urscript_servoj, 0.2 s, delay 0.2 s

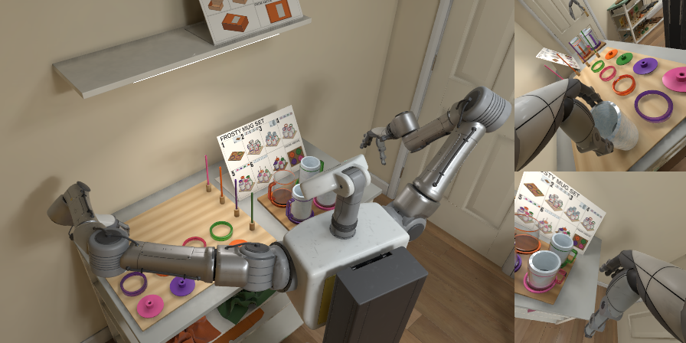R joints -3 145 -31 131 44 -2 90, 489 -463 270, 0 0 -100, 100 0 0, 104, tips 9 -10 133, 25 112 135, 7 113 135, -11 113 131. L joints 67 82 -77 65 140 -81 -95, 578 571 135, 0 0 -100, -9 100 0, 75, tips 11 -5 134, 26 -97 136, 7 -97 135, -11 -43 66. Torso joints 695. Base. Camera -547 536 1320, 69 -33 -64, -42 -91 1
servoj([-0.0570, 2.5378, -0.5485, 2.2867, 0.7608, -0.0374, 1.5773]) # right
rq_move(0) # right
set_thumb([0.009, -0.010, 0.133]) # right
set_index([0.025, 0.112, 0.135]) # right
set_middle([0.007, 0.113, 0.135]) # right
set_ring([-0.011, 0.113, 0.131]) # right
servoj([1.1749, 1.4336, -1.3386, 1.1261, 2.4363, -1.4191, -1.6618]) # left
rq_move(70) # left
set_thumb([0.011, -0.005, 0.134]) # left
set_index([0.026, -0.097, 0.136]) # left
set_middle([0.007, -0.097, 0.135]) # left
set_ring([-0.011, -0.043, 0.066]) # left
set_torso([0.695])
set_base([0.000, 0.000, 0.0000])

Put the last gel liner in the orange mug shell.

servoj([-0.0551, 2.5369, -0.5507, 2.2873, 0.7602, -0.0374, 1.5766]) # right
servoj([1.1897, 1.4495, -1.3319, 1.1490, 2.4335, -1.4264, -1.6389]) # left
rq_move(107) # left
set_thumb([0.012, -0.033, 0.132]) # left
set_index([0.025, -0.083, 0.136]) # left
set_middle([0.007, -0.082, 0.134]) # left
set_ring([-0.011, -0.045, 0.061]) # left
set_base([0.000, 0.000, -0.0002])
